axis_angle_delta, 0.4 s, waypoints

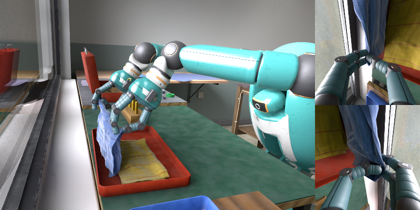R 759 -82 124, 58 -3 -81, 81 -4 58, 0, tips 0 17 115, 12 30 147, -12 6 135. L 747 127 132, 58 -3 -81, -81 3 -58, 0, tips 0 6 143, 12 -7 145, -12 -7 145. Base. Camera 865 696 349, -35 -90 -25, -94 34 6

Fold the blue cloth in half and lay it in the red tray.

right position: -3.7 0.1 -3.9; rotation: 0.32 0.95 0.04 1.4; thumb: 0.0 0.4 0.0; middle: 0.0 -1.0 -0.5
left position: -3.6 0.2 -3.4; rotation: 0.09 1.00 0.03 1.3; thumb: 0.0 -1.1 -0.5; index: 0.0 1.1 -0.5; middle: 0.0 0.9 -0.4
